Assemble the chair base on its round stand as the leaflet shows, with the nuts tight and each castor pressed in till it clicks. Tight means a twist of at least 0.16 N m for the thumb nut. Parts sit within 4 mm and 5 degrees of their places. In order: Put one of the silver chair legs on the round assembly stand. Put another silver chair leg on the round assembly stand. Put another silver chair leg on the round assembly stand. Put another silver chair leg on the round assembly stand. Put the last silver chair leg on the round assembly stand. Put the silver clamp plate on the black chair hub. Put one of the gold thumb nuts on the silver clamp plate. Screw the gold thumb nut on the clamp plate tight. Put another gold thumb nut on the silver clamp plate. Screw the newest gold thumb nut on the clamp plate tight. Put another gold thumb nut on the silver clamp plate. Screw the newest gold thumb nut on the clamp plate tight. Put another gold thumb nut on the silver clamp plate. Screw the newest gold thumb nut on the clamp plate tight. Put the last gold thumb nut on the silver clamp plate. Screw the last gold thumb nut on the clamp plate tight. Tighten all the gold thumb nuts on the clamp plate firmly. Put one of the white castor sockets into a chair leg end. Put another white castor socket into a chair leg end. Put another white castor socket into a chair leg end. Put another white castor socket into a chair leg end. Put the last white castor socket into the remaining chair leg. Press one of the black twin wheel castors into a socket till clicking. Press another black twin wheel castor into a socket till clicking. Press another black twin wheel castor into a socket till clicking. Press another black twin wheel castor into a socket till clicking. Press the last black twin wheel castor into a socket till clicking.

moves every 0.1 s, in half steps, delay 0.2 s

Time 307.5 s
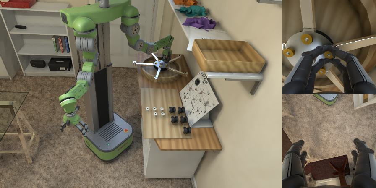C540 R413746447500600500598500479126t518426647i518574647m482574647r482426647e419702521 L586771708500600500599500516000t519502645i518495646m482498645r482505646e529708655

L500496503500614500500t500494497
L500498503500616500500
L499496501501616499500
L499496501500606497500
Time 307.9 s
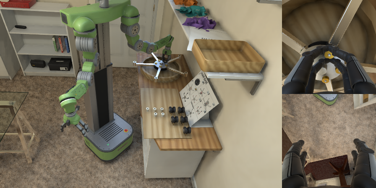C540 R413746447500600500598500479126t518426647i518574647m482574647r482426647e420702521 L586772708500600500576500435000t519502645i518495646m482499645r482506646e530706656

L499498501500566500500
L499498501500524500500
hold
Lt499494497i500510495m500509496r500488494
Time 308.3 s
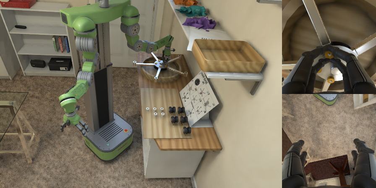C540 R413746447500600500598500479126t518426647i518574647m482574647r482426647e420702521 L586771708500600500524500403000t519502645i518495646m482499645r482507647e529705655

L499498501500500500500t499496498i500508496m500506497r500490495
L499496501500508500500t499499499i500504498m500503499r500493497
L499496499500512500500t499505501i500497500m500495501r500500499
L499494499500502500500t499509501i500493501m500490502r500504500
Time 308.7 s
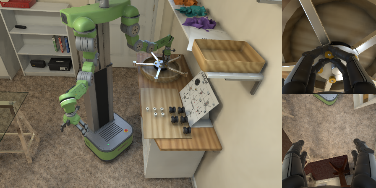C540 R413746447500600500598500479126t518426647i518574647m482574647r482426647e419702521 L586771708500600500521500402000t519502645i518496645m482499645r482507646e530705656

L497490500500482500500t500510501i500492501m500489501r500506500
L497492500500444500500t500508501i500493501m500490501
L497498500500408500500t500503501i500497501
L499500499500392500500m500499500
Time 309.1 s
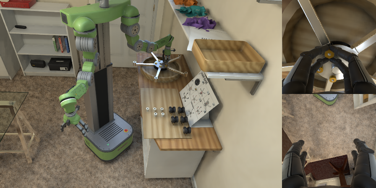C540 R413746447500600500598500479126t518426647i518574647m482574647r482426647e420702521 L586770708500600500530500404006t518511646i518489646m482490646r482511646e530705656

L500500500500390500500t500499500i500501500m500501500
L500498500500390500500
L497498500500388500500r500499500
L497498500501388499500t500499500
